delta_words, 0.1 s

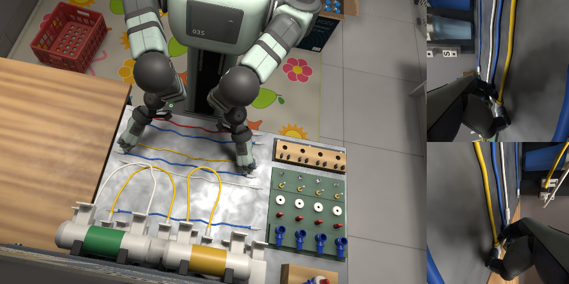R -204 956 403, -57 82 8, -17 -2 -98, 2, tips 14 28 89, 15 49 91, 5 36 61, -9 34 55. L 221 956 332, 57 82 -11, 16 3 99, 3, tips 14 -27 89, 16 -49 90, 5 -37 60, -8 -34 54. Base. Camera 956, 9 91 40, 100 -10 0

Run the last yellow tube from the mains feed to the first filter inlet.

R up 3 tipaway 0 close 2t502513493i503487493m500500497r500500498 L up 3 away 1 tipaway 0 close 3t502486493i502513493m500500497r500500499
